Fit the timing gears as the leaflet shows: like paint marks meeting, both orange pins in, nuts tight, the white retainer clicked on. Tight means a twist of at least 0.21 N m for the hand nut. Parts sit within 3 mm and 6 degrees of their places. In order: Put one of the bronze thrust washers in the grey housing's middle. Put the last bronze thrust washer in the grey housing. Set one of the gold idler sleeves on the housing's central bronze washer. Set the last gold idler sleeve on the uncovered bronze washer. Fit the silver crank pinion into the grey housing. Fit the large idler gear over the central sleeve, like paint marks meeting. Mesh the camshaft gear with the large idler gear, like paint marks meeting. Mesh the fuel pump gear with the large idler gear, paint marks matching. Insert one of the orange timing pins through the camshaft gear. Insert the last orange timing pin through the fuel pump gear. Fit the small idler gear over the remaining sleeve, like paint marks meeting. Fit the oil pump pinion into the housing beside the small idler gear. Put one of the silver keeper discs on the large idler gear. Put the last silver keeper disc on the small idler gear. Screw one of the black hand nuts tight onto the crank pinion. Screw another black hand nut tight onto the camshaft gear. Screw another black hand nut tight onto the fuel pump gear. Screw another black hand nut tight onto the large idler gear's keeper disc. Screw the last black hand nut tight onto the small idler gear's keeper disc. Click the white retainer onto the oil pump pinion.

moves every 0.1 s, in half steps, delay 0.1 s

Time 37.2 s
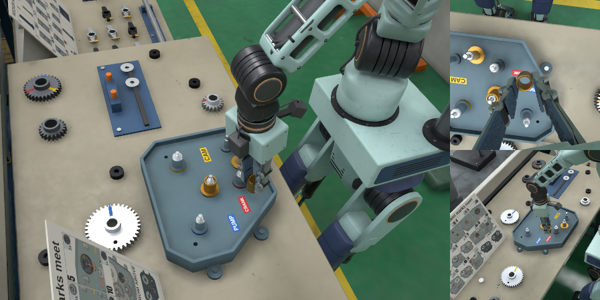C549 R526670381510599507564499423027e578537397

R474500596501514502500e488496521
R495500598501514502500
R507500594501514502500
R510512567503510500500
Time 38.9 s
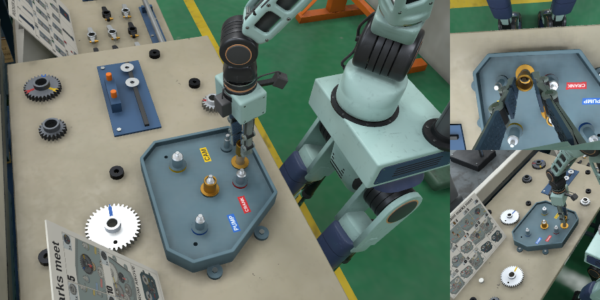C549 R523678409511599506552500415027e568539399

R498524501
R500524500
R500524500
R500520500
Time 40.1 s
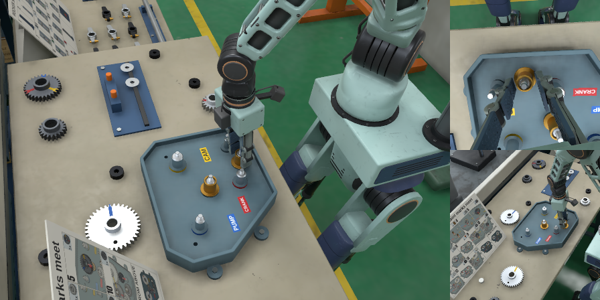C549 R523687410510599506552500415037e560543394

hold
R499476498
R498452501500500500513e544478520
R495434521500502503500
R488432544500504503500
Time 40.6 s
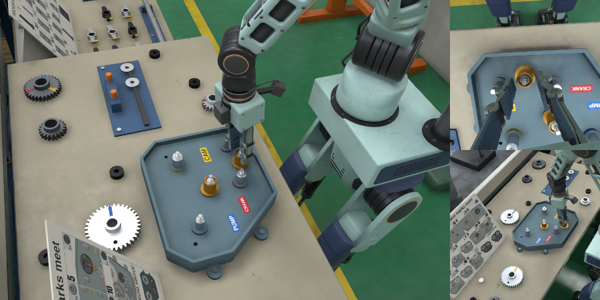C549 R523682410510599506552500415037e565540397

R479456573498504501500
R473486592498504504500
R471500599498506504500
R472504600498506504500
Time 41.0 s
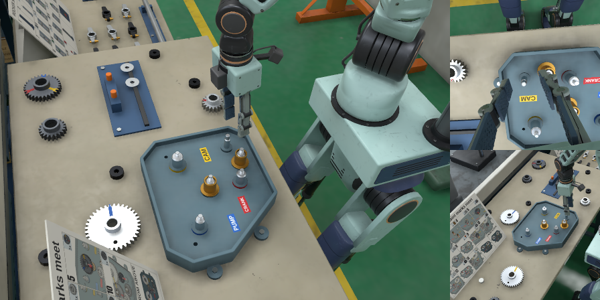C549 R519672424508600504550499413050e569536408

R472504600501506504500
R473506602501506504500e447516512
R470508601499504506500e440520517
R472516597499504506500
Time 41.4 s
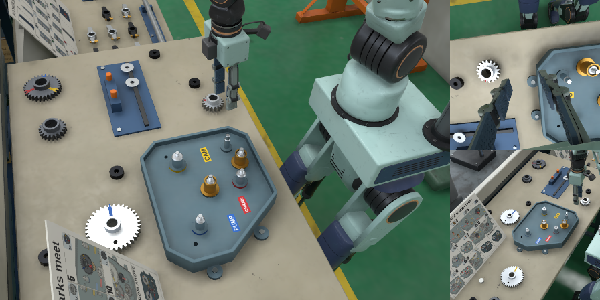C549 R513673446505600502545499411050e559538412

R477538584499506506500
R482560563499506506500
R490562537
R496550515
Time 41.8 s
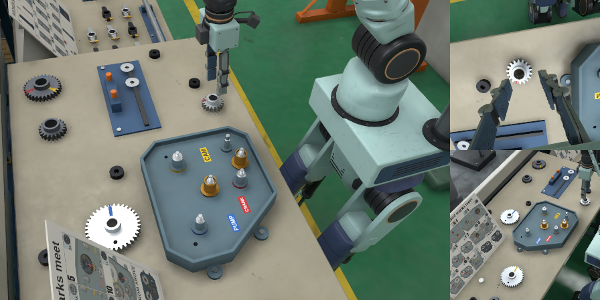C549 R508681465501600500542499409050e543545419

R501528502
R500508497501502502500
hold
hold
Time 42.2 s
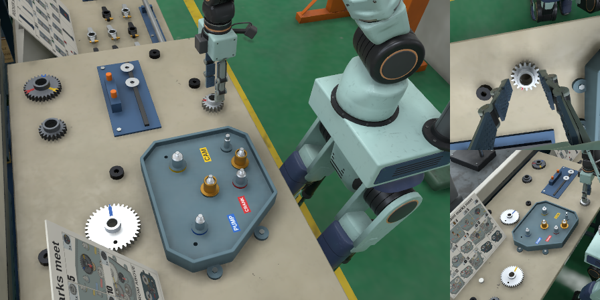C549 R508688466501600500541500409050e538549422

R497512500
R497526500
R496532498
R498526497
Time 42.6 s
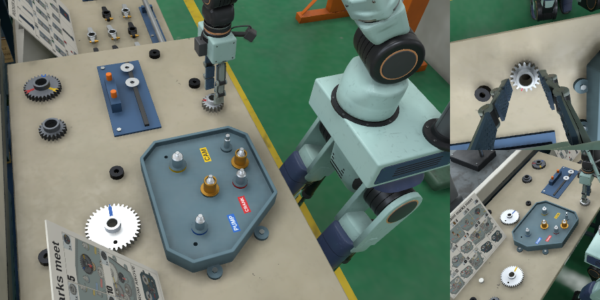C549 R507691466501600500541500409050e536550423

R499514498
hold
R500500500
hold
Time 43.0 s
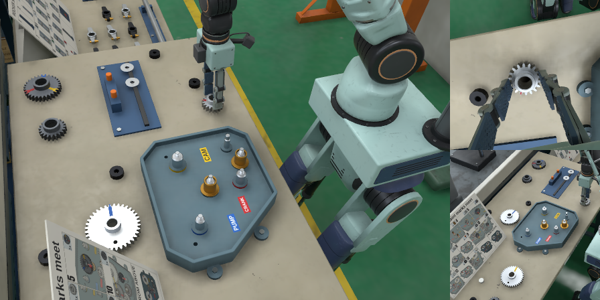C549 R507694466501600500541500409050e533552424

R500500500498500501470
R500500500
hold
hold
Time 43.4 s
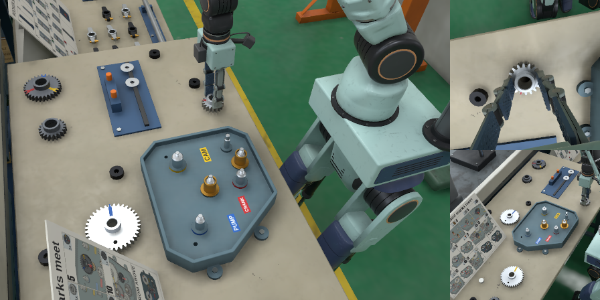C549 R507694466500600499541500409035e533552425

hold
hold
hold
hold
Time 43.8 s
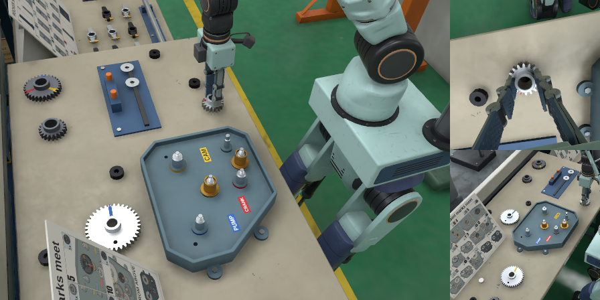C549 R507694466500600499541500409033e533552425

R500474500e516488481
R500444500
R499422498
R498418501
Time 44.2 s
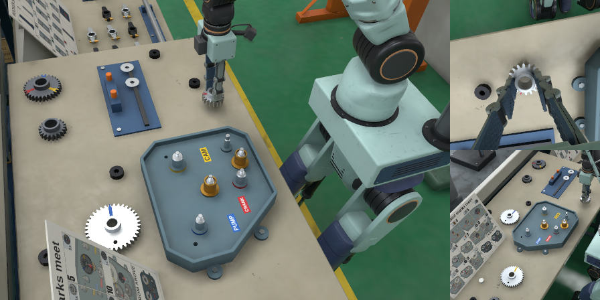C549 R507686466500600499541500409033e537549422

R501448502502500499500
R500482500
hold
hold
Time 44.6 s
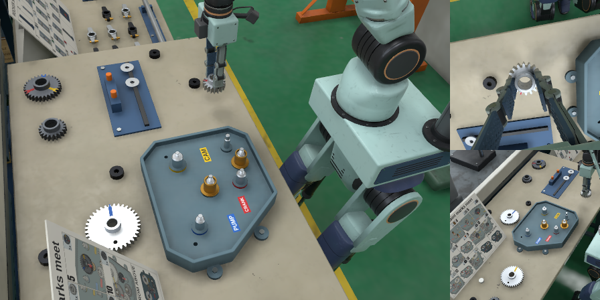C549 R507677466500600500541500409033e546544419

R501476494500498500500
R503456483500494500500
R506456451500490500500
R510472418500486500500
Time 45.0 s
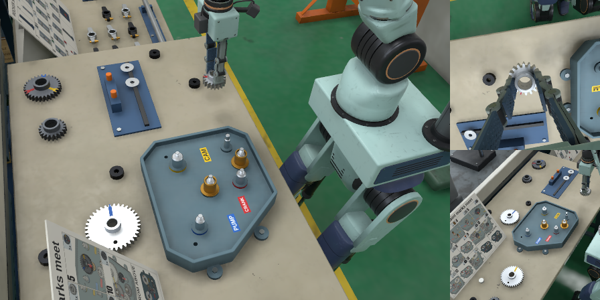C549 R507671463500600500544500410033e550541418

R513486399500482500500e561478478
R513494396498482501500
R513498396497482500500
R514498398499482498500
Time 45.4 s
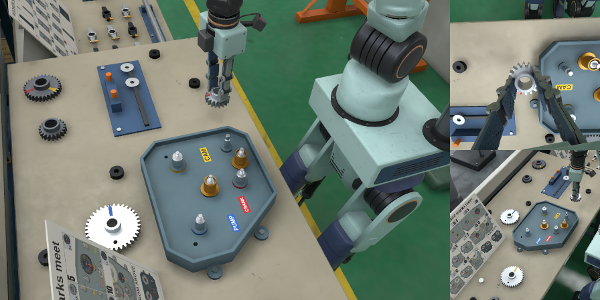C549 R509669441499600500555501416033e564536414

R513498396499482498500
R513498393497482500500
R516498397498482501500
R525498399498482501500
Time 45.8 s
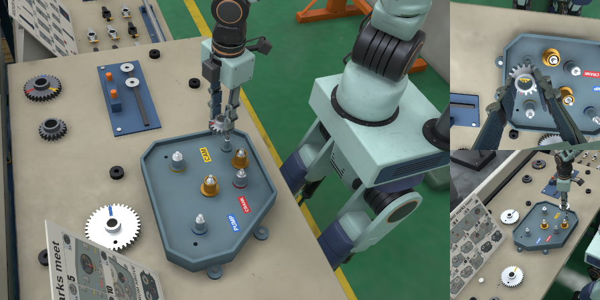C549 R512669418500600500566500425033e571535412

R540498406497482500500
R550500419497482500500
R543510444497488500500
R529518469499494498500
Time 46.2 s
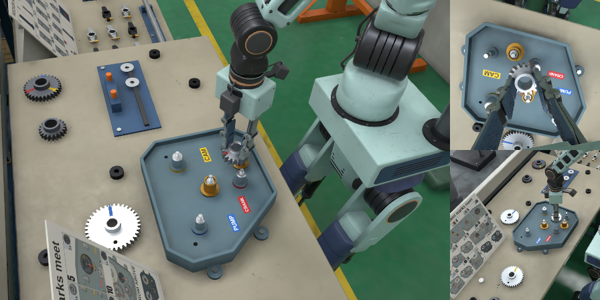C549 R521669399499600500575501434033e577534413

R512514486499496498500
hold
hold
hold
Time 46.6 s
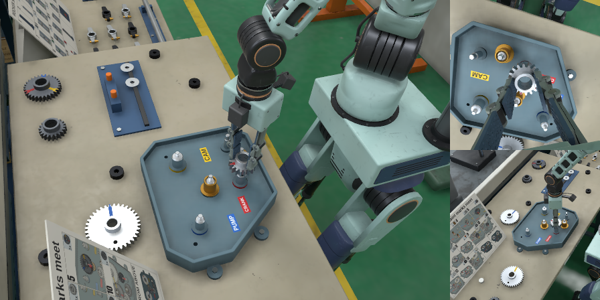C549 R523672396500600500577500436033e577534411

R502510499500502500500
R503522500
R500524500e486510468
R498522501
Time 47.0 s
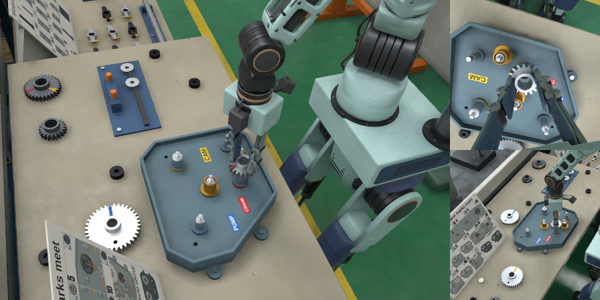C549 R524675396500600500576500435033e575535409

R500522500
R500522500
R500522500
R500522500
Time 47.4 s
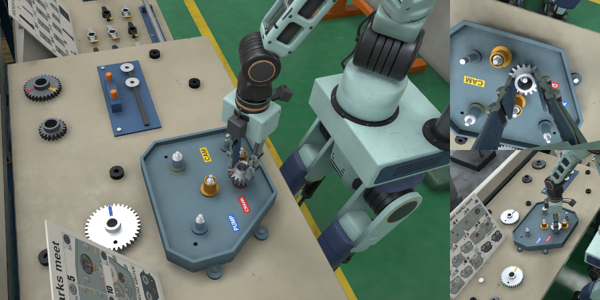C549 R523681396500600500576500435033e571537403

R501522502
R501520502
R501512502
hold
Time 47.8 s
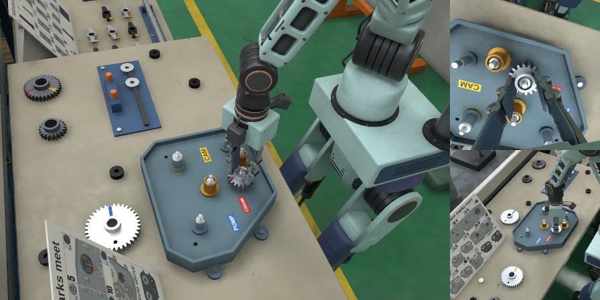C549 R523685396500600500576500435033e567539399

R500500500
hold
R500502500500500500514
R500502500500500500510
hold
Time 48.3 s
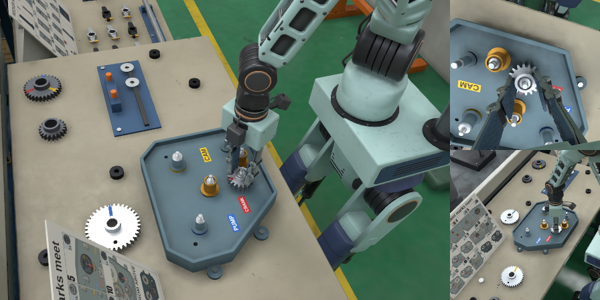C549 R523685396500600499576500435034e566539399

hold
hold
hold
R500476500
R496450501498500501515
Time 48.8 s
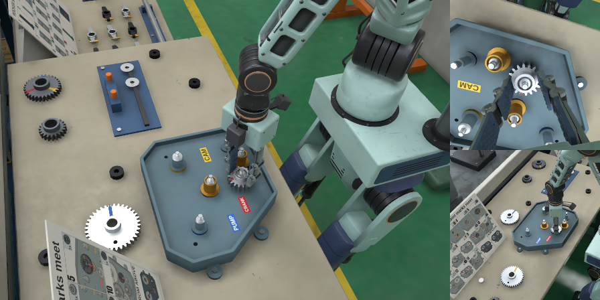C549 R523686396500600499576500435043e566539399

R478436514498506501500
R453438530498512501500
R428460543495518504500
R416488552495522504500
